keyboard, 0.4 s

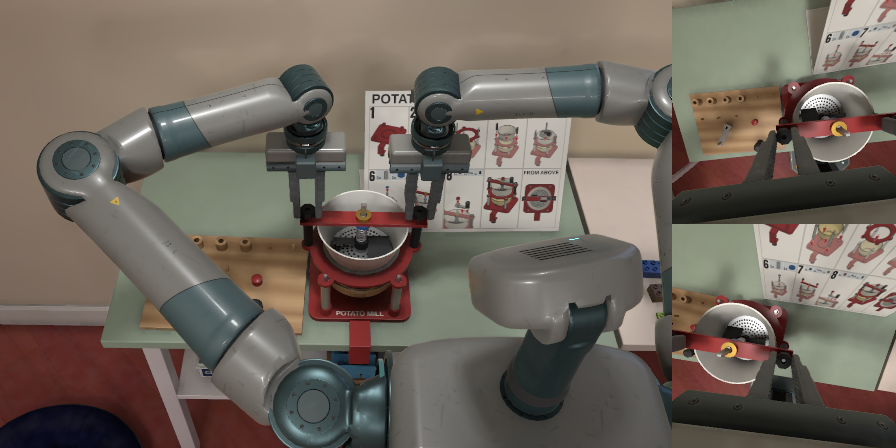R 163 915 812, 0 100 0, 100 0 2, 28. L -38 915 814, 0 100 0, 100 0 2, 27. Base. Camera 1131, 1 76 65, 100 -1 0

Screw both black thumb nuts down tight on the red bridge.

R> e1 x3 L> e1 x3
